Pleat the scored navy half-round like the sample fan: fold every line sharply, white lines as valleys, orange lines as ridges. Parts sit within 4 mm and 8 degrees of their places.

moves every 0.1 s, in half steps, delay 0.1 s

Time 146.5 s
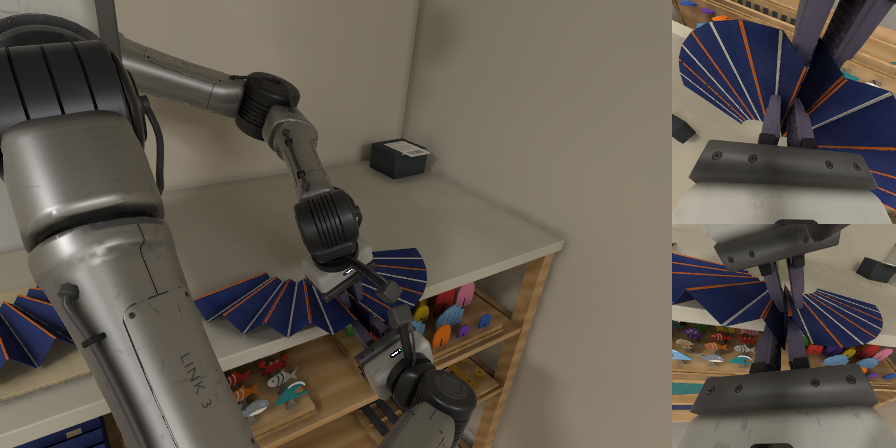C527 R516619395450500587580462546012e493596292 L511616406524591534423539450012e470555464

R495500495500504500500 L497500497498502500500
R493502498500504500500e495496489 L495500497498504500500
R493502498500504500500e496496491
R493500498500504500500e494498491 L496498499500502498500
R493500498502504500500e492498492 L495498497500502498500
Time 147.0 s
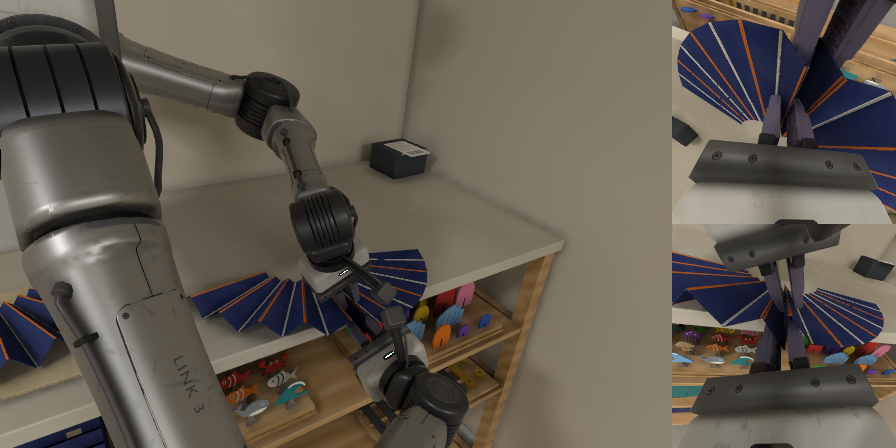C527 R515619394453500588582463544012e492595290 L510616406525591533421539452012e470555465

R493502496500504500500e492498492 L495498497500502500500
R493500496500504500500 L497498497498502500500
R495502497500504500500 L498500499498502499500
R495502497500504500500 L498500499500502498500
R493500498 L496498499
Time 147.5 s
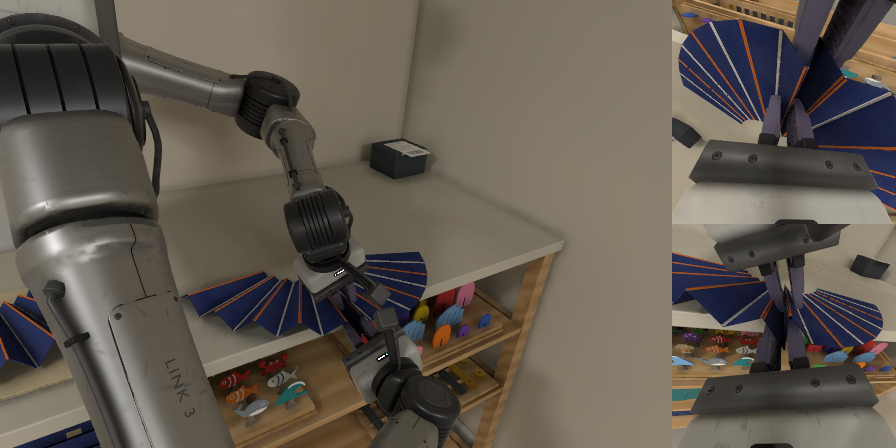C527 R513619393456500590583463541012e490594288 L509616405526591532420539455012e470554465

R493500498500504500500 L496498499498502500500
R496500499500504500500 L498498499
R495502497502504500510 L498498499500502498500
R495502497 L498500499
R495502497500502500500 L498500499496500501500
